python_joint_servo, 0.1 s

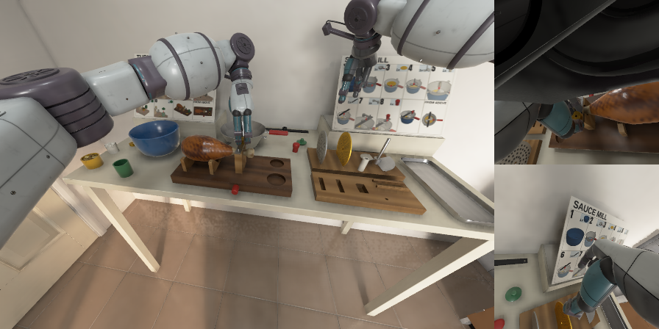R joints 147 45 -94 82 65 -100 81, 889 -369 241, -1 -1 -100, 64 -77 0, 59, tips 21 4 153, 21 112 155, 9 54 93. L joints 134 19 -86 66 130 -113 -110, 760 19 141, 0 -3 -100, 98 21 0, 16, tips 22 -40 153, 34 -77 155, 8 -77 154. Torso joints 279. Base. Head 0 36. Camera 266 0 392, 80 0 -59, 0 -100 0
right.servo_j([2.558, 0.789, -1.634, 1.433, 1.134, -1.738, 1.405])
right.gripper.move(0.059)
right.move_thumb(0.021, 0.004, 0.153)
right.move_index(0.021, 0.112, 0.155)
right.move_middle(0.009, 0.054, 0.093)
left.servo_j([2.332, 0.325, -1.507, 1.159, 2.261, -1.973, -1.923])
left.gripper.move(0.016)
left.move_thumb(0.022, -0.040, 0.153)
left.move_index(0.034, -0.077, 0.155)
left.move_middle(0.008, -0.077, 0.154)
torso.move(0.279)
base.move(0.000, 0.000, 0.000)
head.move(-0.001, 0.637)

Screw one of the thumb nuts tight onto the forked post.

right.servo_j([2.555, 0.791, -1.635, 1.434, 1.134, -1.736, 1.407])
right.move_thumb(0.022, 0.004, 0.153)
right.move_middle(0.009, 0.054, 0.092)
left.servo_j([2.474, 0.246, -1.775, 1.133, 2.331, -2.021, -2.297])
left.gripper.move(0.002)
left.move_thumb(0.021, -0.049, 0.150)
left.move_index(0.033, -0.071, 0.153)
left.move_middle(0.008, -0.072, 0.153)
torso.move(0.281)
head.move(0.001, 0.637)
